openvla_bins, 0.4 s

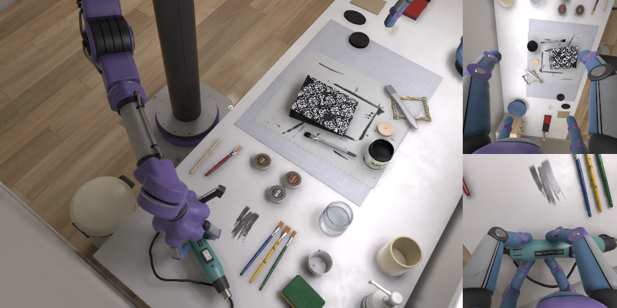R -98 205 1024, 15 47 87, -28 87 -42, 49, tips 0 -34 177, 33 -4 177, -6 35 177, -34 6 176. L 449 -308 860, -1 51 86, -97 19 -12, 195, tips 0 110 179, 110 0 179, 0 -110 179, -110 0 179. Camera 1059, 3 -48 -88

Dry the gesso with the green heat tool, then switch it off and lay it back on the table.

143 127 149 133 133 125 45 128 128 129 128 128 128 128 128 128 128 128 128 128 128 128 128 128 128 255 128 128 128 128 128 128 128 128 128 128 128 128
